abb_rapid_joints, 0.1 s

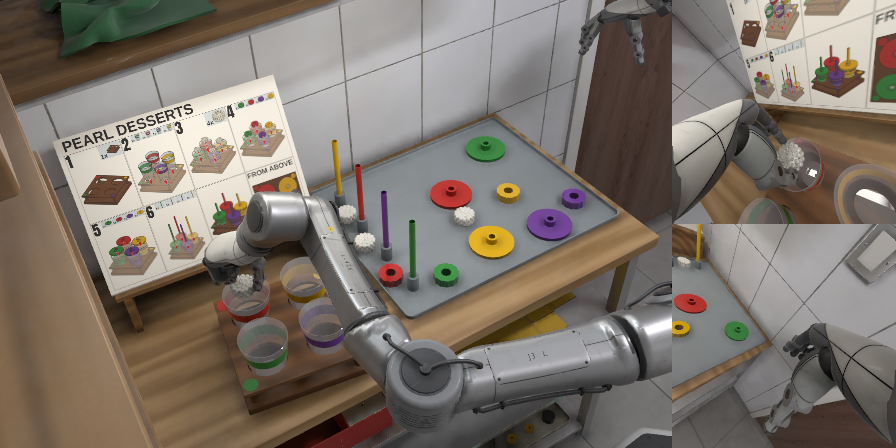R joints 73 68 -41 86 -97 80 -167, 675 -271 247, 0 0 -100, 94 34 0, 104, tips 9 -10 133, 25 112 135, 6 113 135, -11 113 131. L joints 44 82 -31 84 61 -75 53, 664 670 155, 4 -6 -100, -77 -64 0, 27, tips 13 -19 134, 16 -77 135, 7 -48 74, -11 -44 66. Torso joints 579. Base. Camera -221 953 1112, 64 -36 -68, -55 -83 -8
T_ROB_R: MoveAbsJ [73.3,68.3,-40.9,86.2,-96.9,79.6,-166.9], vmax, fine, tool0;
T_ROB_R: g_MoveTo 103.7;
T_ROB_R: Set_thumb [8.8,-10.0,133.1];
T_ROB_R: Set_index [24.9,112.2,134.9];
T_ROB_R: Set_middle [6.5,112.7,135.3];
T_ROB_R: Set_ring [-11.3,113.1,131.3];
T_ROB_L: MoveAbsJ [44.1,82.3,-30.7,84.2,61.1,-74.5,53.5], vmax, fine, tool0;
T_ROB_L: g_MoveTo 27.2;
T_ROB_L: Set_thumb [13.4,-19.0,133.9];
T_ROB_L: Set_index [15.9,-77.3,135.4];
T_ROB_L: Set_middle [7.1,-47.7,74.0];
T_ROB_L: Set_ring [-10.6,-44.4,65.8];
Set_torso [579.4];
Set_base [0.0,0.0,0.0];

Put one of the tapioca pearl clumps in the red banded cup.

T_ROB_R: Set_ring [-11.4,113.0,131.4];
T_ROB_L: MoveAbsJ [43.0,82.1,-30.8,84.7,60.2,-73.5,54.4], vmax, fine, tool0;
T_ROB_L: g_MoveTo 12.2;
T_ROB_L: Set_thumb [13.4,-23.5,133.4];
T_ROB_L: Set_index [16.2,-73.3,134.8];
T_ROB_L: Set_middle [7.1,-47.3,74.4];
T_ROB_L: Set_ring [-10.6,-43.9,66.1];
Set_base [0.1,0.0,0.0];
